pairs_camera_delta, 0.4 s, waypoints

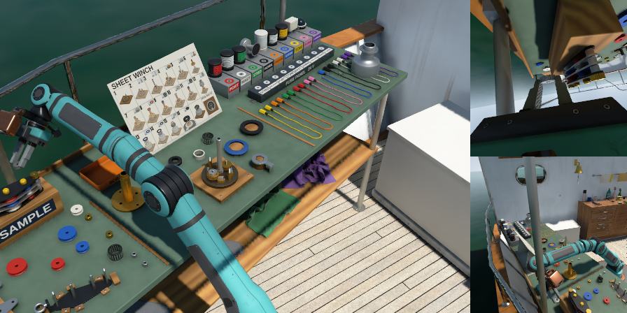R -691 17 1568, -38 92 -13, 88 31 -37, 26. Base. Camera 1168, 0 -77 -64

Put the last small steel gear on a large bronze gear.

position x=+99 y=-75 z=-41 rotation rx=+0.0 ry=+4.1 rz=+3.4 grip=-25 | base forward=+0 left=+0 turn_left=+0.0
